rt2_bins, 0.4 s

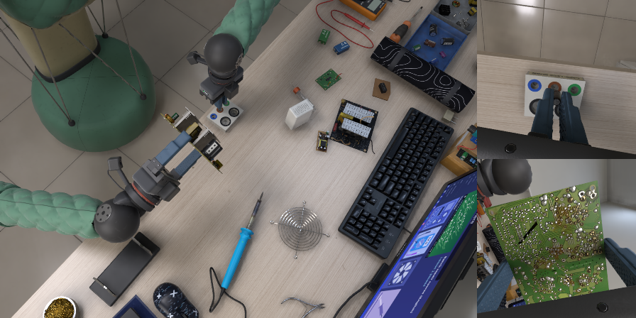R 836 -147 273, 3 96 29, 0 -29 96, 108. L 716 65 54, 1 0 -100, 0 100 0, 9. Base. Camera 1111 -374 1036, -23 33 -92, 72 69 7

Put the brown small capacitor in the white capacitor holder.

0 128 128 128 128 128 128 28 128 128 123 128 128 128 240 128 128 128
